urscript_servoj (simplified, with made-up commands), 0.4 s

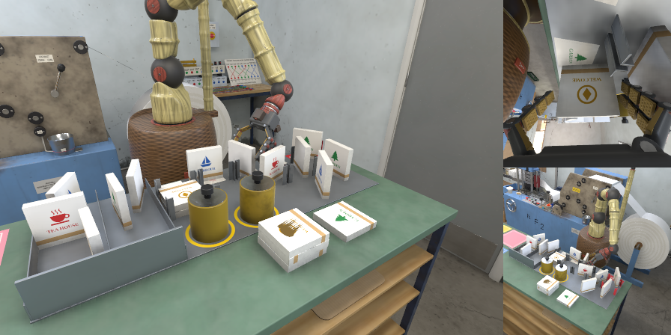R joints -44 1 60 91 -43 63 152, 408 124 75, 16 -69 -70, 97 24 -1, 132. Torso joints 249. Base. Camera 1180 -327 456, -76 48 -43, 53 85 1
servoj([-0.7593, 0.0183, 1.0416, 1.5842, -0.7586, 1.1028, 2.6572])
rq_move(1)
set_torso([0.249])
set_base([0.000, 0.000, 0.0000])

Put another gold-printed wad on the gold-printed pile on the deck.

servoj([-0.7581, 0.0425, 1.0668, 1.5689, -0.7754, 1.0641, 2.6906])
rq_move(78)
